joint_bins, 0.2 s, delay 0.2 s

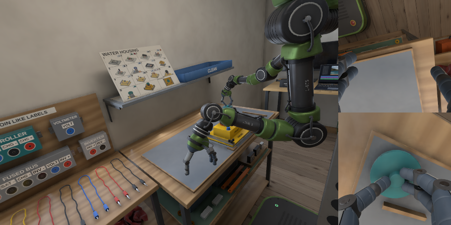R joints 24 41 42 33 -63 116, 689 -444 45, -4 -3 -100, -87 -50 5, 14, tips 0 -14 145, 12 16 146, -12 17 146. L joints 41 -17 131 -20 -79 -152, 298 456 124, -1 1 -100, 33 94 1, 109, tips 0 64 146, 12 -63 147, -12 -63 147. Torso joints 669. Base. Camera -71 866 586, 74 -58 -35, -66 -74 -16

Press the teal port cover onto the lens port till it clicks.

124 111 170 122 107 142 0 128 128 128 128 128 128 128 128 128 128 128 128 128 128 128 222 128 128 128 128 128 128 128 128 128 128 128 128 128
